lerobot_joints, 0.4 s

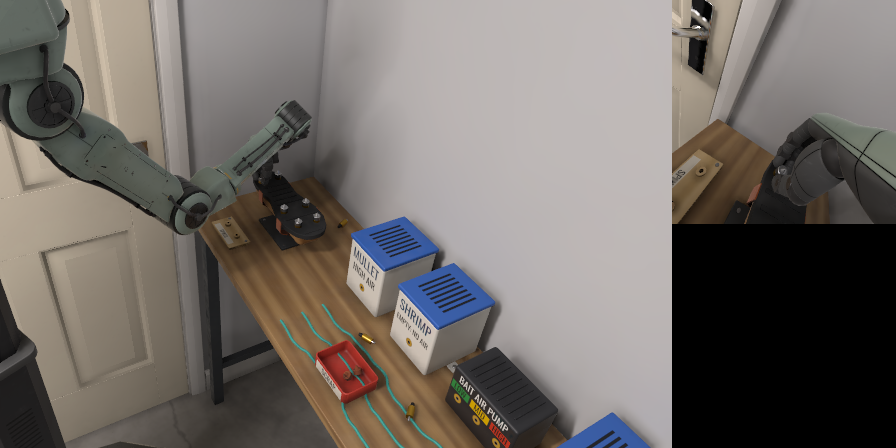R joints 2 31 78 34 -93 -61, 687 103 119, -1 0 -100, 40 92 0, 10, tips 19 41 148, 31 69 149, 8 70 150, -13 49 75. Torso joints 749. Base. Camera -297 -788 1014, 66 43 -62, 60 -79 9
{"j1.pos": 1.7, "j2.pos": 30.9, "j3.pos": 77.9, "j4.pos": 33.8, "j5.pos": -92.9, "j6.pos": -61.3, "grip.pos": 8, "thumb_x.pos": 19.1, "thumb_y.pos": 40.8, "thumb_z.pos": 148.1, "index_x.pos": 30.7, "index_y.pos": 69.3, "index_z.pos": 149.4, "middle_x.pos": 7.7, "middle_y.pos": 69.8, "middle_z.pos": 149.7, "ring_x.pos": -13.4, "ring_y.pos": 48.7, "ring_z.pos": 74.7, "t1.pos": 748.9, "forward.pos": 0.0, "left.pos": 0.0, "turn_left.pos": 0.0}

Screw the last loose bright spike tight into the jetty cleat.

{"j1.pos": -2.5, "j2.pos": 21.8, "j3.pos": 93.0, "j4.pos": 17.2, "j5.pos": -81.8, "j6.pos": -26.4, "grip.pos": 0, "thumb_x.pos": 20.4, "thumb_y.pos": 50.7, "thumb_z.pos": 145.2, "index_x.pos": 29.7, "index_y.pos": 64.1, "index_z.pos": 147.6, "middle_x.pos": 7.6, "middle_y.pos": 64.0, "middle_z.pos": 146.9, "ring_x.pos": -13.3, "ring_y.pos": 49.7, "ring_z.pos": 70.4, "t1.pos": 749.0, "forward.pos": 0.0, "left.pos": 0.0, "turn_left.pos": 0.0}
